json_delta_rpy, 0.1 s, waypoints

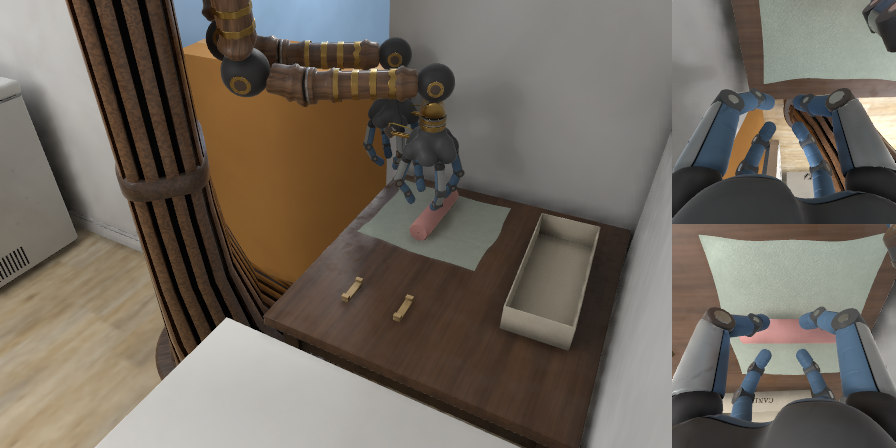R 488 -293 904, 0 1 -100, 100 -6 0, 64, tips 0 -41 179, 42 0 179, 0 42 179, -43 0 179. L 474 -93 905, 0 0 -100, -6 -100 0, 44, tips 0 32 179, 32 0 179, 0 -32 179, -32 0 179. Base. Camera -15 -1296 1611, 21 79 -58, 96 -28 -4

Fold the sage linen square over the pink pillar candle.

{"right": {"position": {"x": -44.8, "y": 9.5, "z": 2.4}, "rotation": {"roll": -0.2, "pitch": 0.4, "yaw": 0.0}, "grip": 0.24, "thumb": {"thumb_x": 0.0, "thumb_y": 6.6, "thumb_z": -0.5}, "index": {"index_x": -8.5, "index_y": 0.0, "index_z": 0.0}, "middle": {"middle_x": 0.0, "middle_y": -8.5, "middle_z": 0.0}, "ring": {"ring_x": 8.5, "ring_y": 0.0, "ring_z": 0.0}}, "left": {"position": {"x": 0.0, "y": 0.5, "z": 0.6}, "rotation": {"roll": -0.1, "pitch": -0.1, "yaw": 0.4}, "thumb": {"thumb_x": 0.0, "thumb_y": 0.3, "thumb_z": -0.3}, "index": {"index_x": 0.4, "index_y": 0.0, "index_z": 0.1}, "middle": {"middle_x": 0.0, "middle_y": -0.4, "middle_z": 0.1}, "ring": {"ring_x": -0.4, "ring_y": 0.0, "ring_z": 0.1}}, "base": {"forward": -0.1, "left": 0.0, "turn_left": 0.0}}
